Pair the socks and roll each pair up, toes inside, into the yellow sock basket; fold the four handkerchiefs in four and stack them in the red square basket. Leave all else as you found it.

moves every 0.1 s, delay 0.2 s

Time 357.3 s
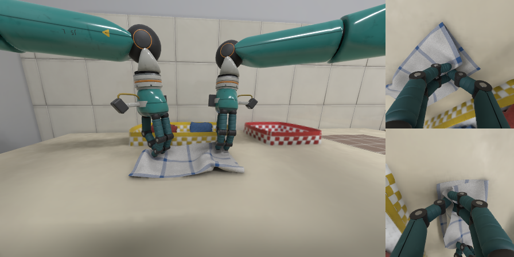C512 R520525337493599488505488401000t500495646i512504647m488503647e588467306 L476527330505600503424502565000t500505643i512495645m488496645e405465299 E497512

R500500500
hold
R500501501 L500498499502500504500
R501502502499500499500 L501495498505499508500
R502503502498500499500 L502492497506499511500
R502502502498500500500 L501492497506500512500
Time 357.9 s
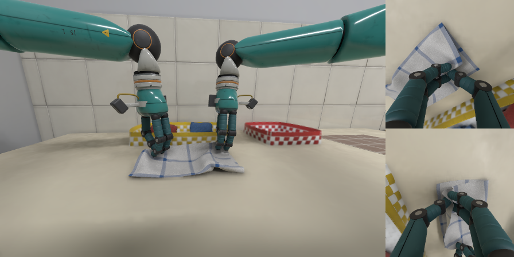C512 R520525337493599488504488401000t500495646i512504647m488503647e588467306 L476527330503600504424500565000t500505643i512495645m488496645e406465299 E497512

R501502502498500500500 L501493497506500513500
R501503503498500500500 L501494497506500513500
R501503502498500499500 L500496498505500509500t500486492i500511495m500512494
R501502501 L500497500503500504500t500495498i500504499m500504498
R501501502500500499500 L499499500t500507502i500493501m500493501
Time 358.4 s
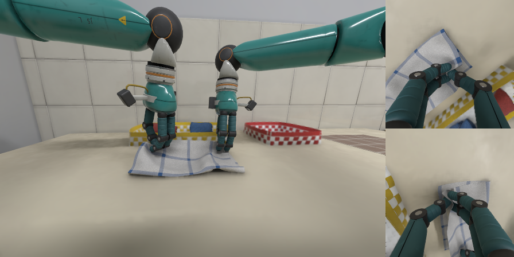C512 R521526338493599484504484401000t500495646i512504647m488503647e587468307 L476523328482597516426476563000t500505643i512495645m488496645e415460303 E497512

R501502502500500499500 L499500501500499501500t500506502i500495501m500495501
R501502501500500499500 L499501501t500514502i500488501m500488501
R500501501500500499500 L500501501501500501500t500505501i500496501m500495500
R500501501500500499500 Lt500509500i500491500m500491500
R500501501500499499500 L500501501501500501500t500502500i500498500m500498500
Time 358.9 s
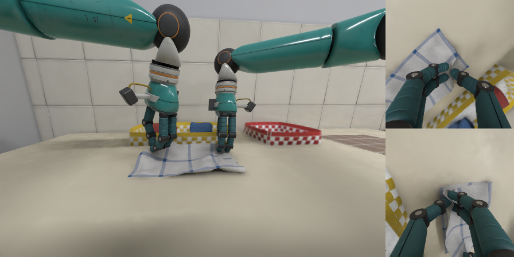C512 R521527339495598483504483401000t500495646i512504647m488503647e586469307 L476522329478596518427471562006t500512645i512489646m488489646e417459303 E497512

Rt500516491i500486493m500488493 L499502502500500500500t500507500i500493500m500493500
R500500501501500499500t500509495i500492496m500494496 L498503502499500498500t500502500i500498500m500498500
R500500501t500494499i500507499m500508499 L498503502498500497500t500507500i500493500m500493500
R500500501t500495500i500504500m500505500 L498503503498500497500t500502500i500498500m500498500
R500500501501500500500t500490500i500510500m500510500 L499504503498500498500t500507500i500493500m500493500
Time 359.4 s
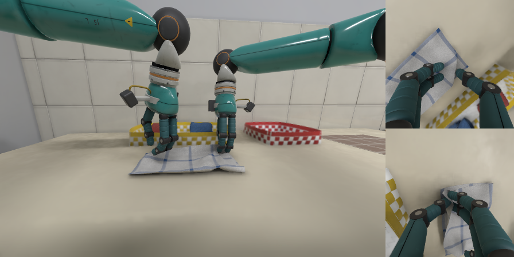C512 R521527340497599484504484401000t500495646i512504647m488503647e585469307 L475523329478596519427471562023t500521645i512481646m488481646e416459303 E497512

R500500501t500494501i500505501m500505501 L499504502497500498500t500502500i500498500m500498500
R500500501501500500500t500491500i500510500m500510500 L499504502497500497500t500507500i500492500m500492500
R500500501502500500500t500492500i500508500m500508500 L498504503498500497500
Rt500494500m500507500 L498503502i500495500m500495500
Le498496499
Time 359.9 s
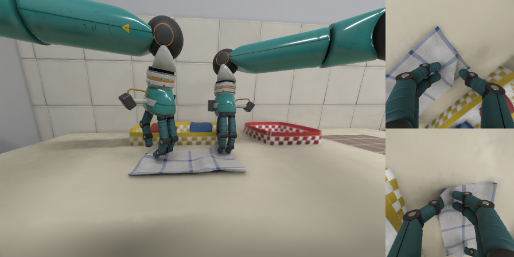C512 R521527340497599485504485401011t500485645i512513647m488513647e585469307 L475525331482597514426477563035t500527645i512475647m488475647e414461302 E497512

hold
hold
R500500502502500499500t500499500i500502500m500501500 L500500503497501497500t500498500i500502500m500502500
R500498504504500499500t500496500i500504500m500504500 L500499507495501495500t500497500i500503500m500503500
R500495504504500499500t500494500i500506500m500506500 L500499508495501494500t500489497i500508498m500508498
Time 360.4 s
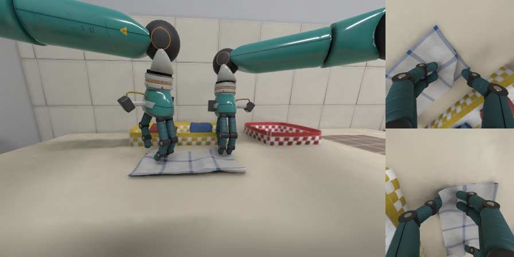C512 R521531338497599487503487401023t500479645i512520647m488520647e585472305 L474530329484598514426479564044t500531645i512470647m488470647e413464301 E497512

R502493503504501499500t500497500i500503500m500503500 L500499508495502494500t500495500i500505500m500505500
R504489501503504500500t500496500i500504500m500504500 L499500507495502494500t500499500i500501500m500501500
R506486500502508501500t500497500i500504500m500504500 L499501506495501494500t500495500i500504500m500504500
R508483499501510501500t500496500 L500503504497501496500t500499501i500502501m500502501
R509481497501511501500t500497500i500503500m500503500e512487495 L500504503498501498500t500495499i500504499m500504499
